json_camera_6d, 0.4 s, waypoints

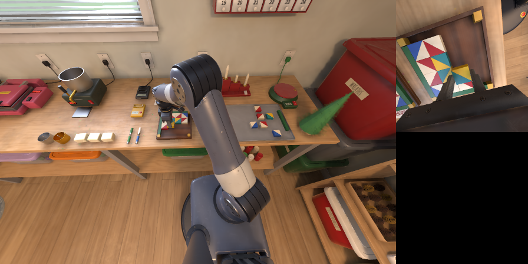R -164 -55 781, -1 54 84, 4 84 -54, 39. Base. Camera 687, 0 -54 -84
{"arm": {"position": [-0.164, -0.055, 0.781], "rotation": [0.999, -0.030, 0.027, 0.040, 0.842, -0.537], "gripper": 0.039}, "base": [0.000, 0.000, 0.000]}

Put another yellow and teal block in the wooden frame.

{"arm": {"position": [-0.165, -0.053, 0.784], "rotation": [0.999, -0.030, 0.028, 0.040, 0.843, -0.537], "gripper": 0.036}, "base": [0.000, 0.000, 0.001]}
